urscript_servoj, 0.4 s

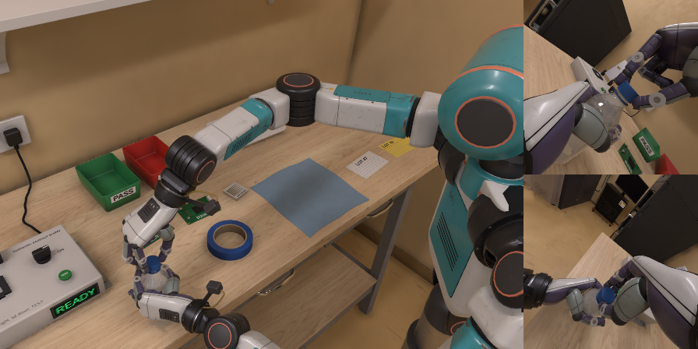R joints 87 24 -87 81 72 -56 21, 622 25 151, 0 0 -100, 77 64 0, 23, tips 15 26 122, 24 64 123, 6 64 123, -8 32 78, -18 32 70. L joints 25 16 -36 84 -16 -8 131, 643 -9 86, 44 -90 -2, -90 -44 0, 11, tips 16 -30 119, 20 -63 122, 5 -49 120, -13 -56 119, -28 -89 104. Torso joints 471. Camera 419 619 866, 0 -78 -63, -100 -5 6
servoj([1.5171, 0.4106, -1.5134, 1.4187, 1.2642, -0.9697, 0.3742]) # right
rq_move(191) # right
set_thumb([0.015, 0.026, 0.122]) # right
set_index([0.024, 0.064, 0.123]) # right
set_middle([0.006, 0.064, 0.123]) # right
set_ring([-0.008, 0.032, 0.078]) # right
set_little([-0.018, 0.032, 0.070]) # right
servoj([0.4449, 0.2821, -0.6225, 1.4737, -0.2802, -0.1410, 2.2946]) # left
rq_move(226) # left
set_thumb([0.016, -0.030, 0.119]) # left
set_index([0.020, -0.063, 0.122]) # left
set_middle([0.005, -0.049, 0.120]) # left
set_ring([-0.013, -0.056, 0.119]) # left
set_little([-0.028, -0.089, 0.104]) # left
set_torso([0.471])

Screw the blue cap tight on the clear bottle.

rq_move(238) # right
set_thumb([0.018, 0.052, 0.113]) # right
set_index([0.022, 0.050, 0.119]) # right
set_middle([0.005, 0.051, 0.117]) # right
set_ring([-0.008, 0.030, 0.071]) # right
set_little([-0.015, 0.031, 0.063]) # right
servoj([0.4458, 0.2828, -0.6236, 1.4729, -0.2783, -0.1412, 2.2959]) # left
rq_move(255) # left
set_thumb([0.018, -0.052, 0.112]) # left
set_index([0.021, -0.052, 0.119]) # left
set_middle([0.004, -0.046, 0.119]) # left
set_ring([-0.012, -0.054, 0.118]) # left
set_little([-0.027, -0.089, 0.104]) # left
